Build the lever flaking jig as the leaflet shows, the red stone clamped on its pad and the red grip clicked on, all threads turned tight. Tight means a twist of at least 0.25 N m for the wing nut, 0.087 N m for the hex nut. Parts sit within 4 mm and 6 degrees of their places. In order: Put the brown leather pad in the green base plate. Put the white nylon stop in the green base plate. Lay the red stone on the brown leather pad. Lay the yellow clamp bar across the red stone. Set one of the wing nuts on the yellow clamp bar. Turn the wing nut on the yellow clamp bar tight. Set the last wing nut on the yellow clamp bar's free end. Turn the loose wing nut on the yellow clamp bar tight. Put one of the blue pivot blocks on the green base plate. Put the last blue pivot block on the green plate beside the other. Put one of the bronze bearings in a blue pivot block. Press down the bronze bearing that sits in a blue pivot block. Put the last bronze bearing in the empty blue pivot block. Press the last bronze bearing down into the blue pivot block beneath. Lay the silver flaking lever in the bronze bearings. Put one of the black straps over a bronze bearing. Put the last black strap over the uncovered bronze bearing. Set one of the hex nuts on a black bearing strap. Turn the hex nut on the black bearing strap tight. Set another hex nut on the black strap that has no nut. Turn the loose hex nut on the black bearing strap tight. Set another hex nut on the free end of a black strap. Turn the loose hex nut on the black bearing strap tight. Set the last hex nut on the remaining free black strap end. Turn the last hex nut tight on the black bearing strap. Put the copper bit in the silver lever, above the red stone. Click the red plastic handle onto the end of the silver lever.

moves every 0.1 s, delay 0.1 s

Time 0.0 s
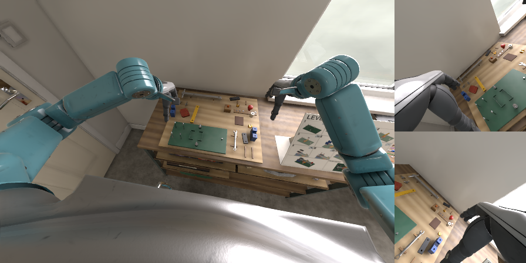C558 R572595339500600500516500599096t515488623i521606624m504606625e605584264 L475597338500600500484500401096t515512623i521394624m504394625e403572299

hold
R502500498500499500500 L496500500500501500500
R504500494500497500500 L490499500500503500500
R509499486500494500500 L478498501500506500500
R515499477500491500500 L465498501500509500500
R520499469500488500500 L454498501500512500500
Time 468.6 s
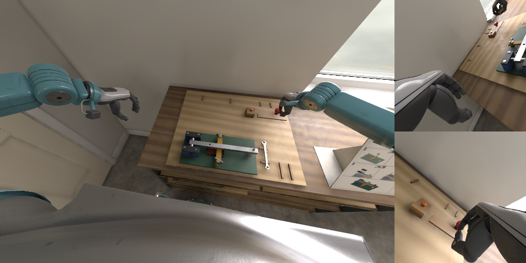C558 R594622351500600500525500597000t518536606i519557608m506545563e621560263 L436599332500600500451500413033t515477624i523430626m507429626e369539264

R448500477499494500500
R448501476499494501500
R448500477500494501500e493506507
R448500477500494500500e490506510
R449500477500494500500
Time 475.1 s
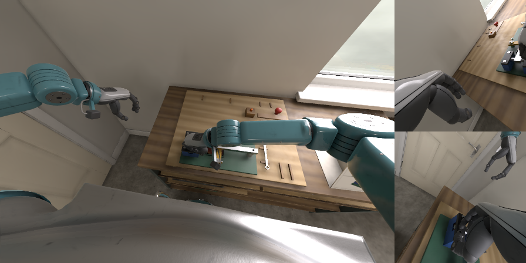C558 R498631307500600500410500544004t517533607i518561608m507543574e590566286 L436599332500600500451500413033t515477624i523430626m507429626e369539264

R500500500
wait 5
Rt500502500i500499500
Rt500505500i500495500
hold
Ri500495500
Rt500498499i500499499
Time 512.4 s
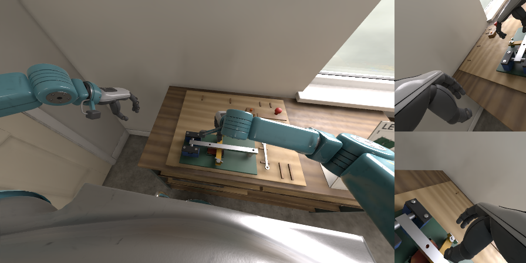C558 R527619329500600500503500600051t515510625i524576626m506575626e596575278 L436599332500600500451500413033t515477624i523430626m507429626e369539264

R539500533500497500500t500511500i500494500m500494500e524484493
R539500533500497500500t500511500i500495500m500497500e521484494
R540500532500496500500t500504499i500497499m500498499e518487494
R539500532501496500500t501515497i499490498m500491497e514489495
R539499533501497500500t500503500i500499500m500499500
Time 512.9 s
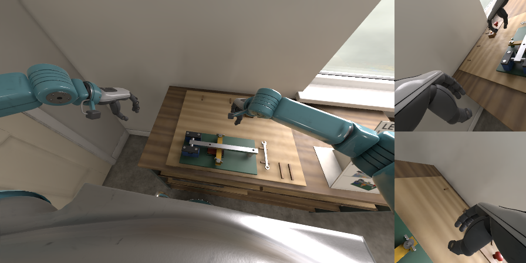C558 R548619346500600500496500600027t515524624i523566625m506566624e606568275 L436599332500600500451500413033t515477624i523430626m507429626e369539264

R539499533500497500500t500501500i500501500m500501500
R540500533500497500500t500498501i501504501m500504501
R540500533501497500500
R538501531501497500500
R533502528500497500500
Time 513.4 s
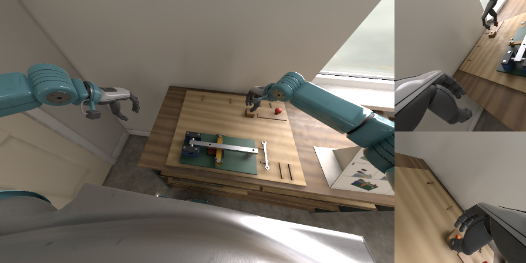C558 R569619363500600500491500600026t515526624i524567626m506567625e607564276 L436599332500600500451500413033t515477624i523430626m507429626e369539264

R527504523500498499500
R517506515
R509506507
R503504502
hold
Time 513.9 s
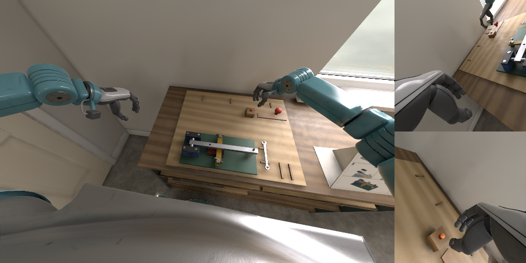C558 R577622370500600500489500599026t515526624i524567626m506567625e604563279 L436599332500600500451500413033t515477624i523430626m507429626e369539264

hold
R499500500500499500500
hold
R500500500
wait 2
R498504499
R496508499
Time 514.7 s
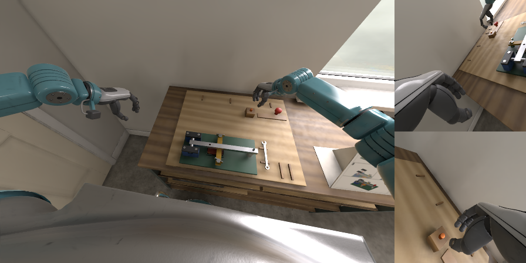C558 R577622370500600500488500599026t515526624i524567626m506567625e604564279 L436599332500600500451500413033t515477624i523430626m507429626e369539264

R493515499
R492520498500501501500
R494520498
R496517499
R499514500
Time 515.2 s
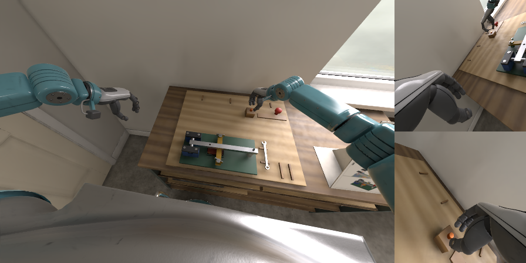C558 R574629369499600500489500599026t515526624i524567626m506567625e602567279 L436599332500600500451500413033t515477624i523430626m507429626e369539264

R500511500e498501501
R500506500
hold
Ri500501500
Rt500504500i500494500m500496500
Ri500494500
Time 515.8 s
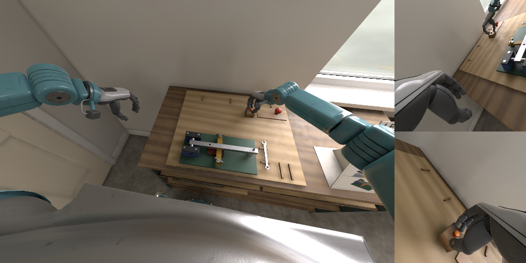C558 R573634369500600500489500599026t515526624i524567626m506567625e600568279 L436599332500600500451500413033t515477624i523430626m507429626e369539264

Rt500504500i500494499m500496500
Rt500504500i500494499m500496500
Ri500495500m500496500
Rt500503500m500496500
Rt499504500i500496500m500496500
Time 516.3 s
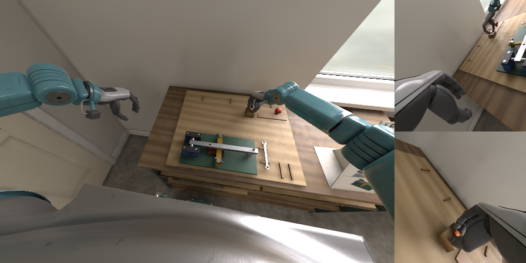C558 R573634369500600500489500599013t516532624i524558625m506561625e600568279 L436599332500600500451500413033t515477624i523430626m507429626e369539264

Ri500495500m500496500
Rt500504500i500495500m500496500
Rt500501500i499499500m501500500
Rt501507498i498498499m500498499
Rt502513495i498495497m500495497
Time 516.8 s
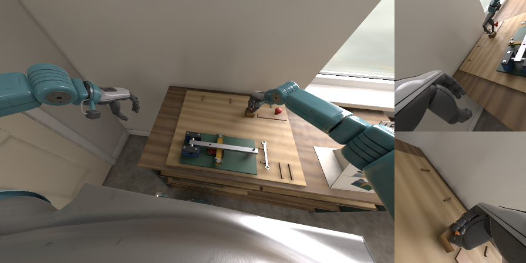C558 R573634369500600500489500599007t515534625i525554626m506557626e600568279 L436599332500600500451500413033t515477624i523430626m507429626e369539264

Rt502516494i498493496m499493496
hold
Ri498492497m499493497
hold
hold
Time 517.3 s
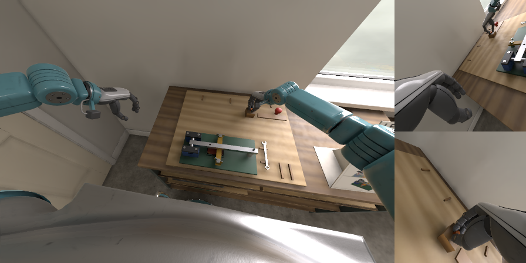C558 R573634369500600500489500599004t515537624i524555625m506557625e600568279 L436599332500600500451500413033t515477624i523430626m507429626e369539264

R500495500
R500490500
R500487500
R500486500
R500484500
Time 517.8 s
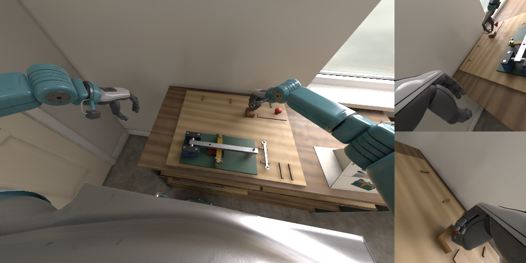C558 R573630369500600500489500599004t515537623i523555625m505557625e602566279 L436599332500600500451500413033t515477624i523430626m507429626e369539264

R500483500
R499477499
R496472496t500513496m500492497
R484477485
R470486473
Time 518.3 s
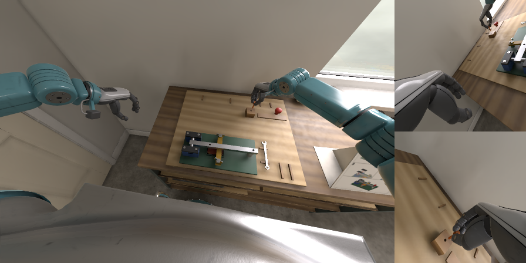C558 R573620369500600500489500599004t515537624i523555625m505557625e605563278 L436599332500600500451500413033t515477624i523430626m507429626e369539264

R462494465
R460498463e505504494
R460501463e501505496
R460501464e497507499
R460500464e494508501
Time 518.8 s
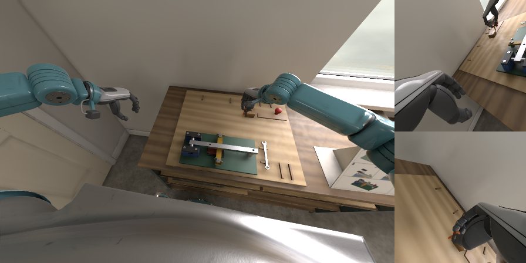C558 R554616352500600500489500599004t515536624i523554625m506557625e609564275 L436599332500600500451500413033t515477624i523430626m507429626e369539264

R460501463
R460500464
R460500464
R460500464
R461501464e478511510
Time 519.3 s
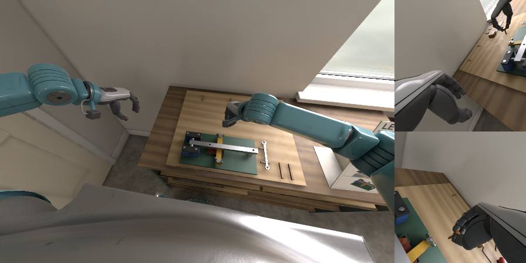C558 R531616330500600500489500599004t515536624i523554625m506557625e601571277 L436599332500600500451500413033t515477624i523430626m507429626e369539264

R464501466
R469502471
R478504480
R487506488
R495504495
